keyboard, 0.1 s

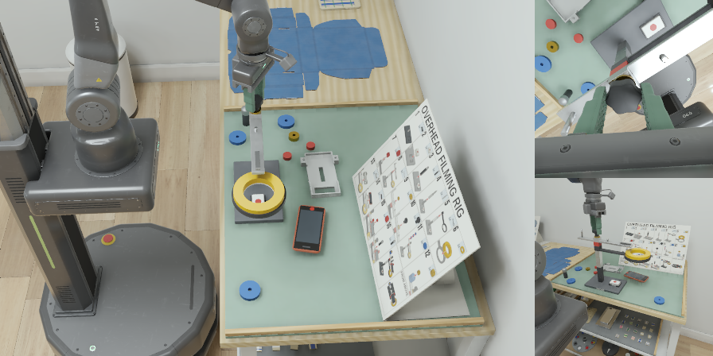R -35 985 1101, 1 100 0, -45 1 -89, 36. Base. Camera 1285, -1 75 66, 100 1 0

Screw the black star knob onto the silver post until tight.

> x10
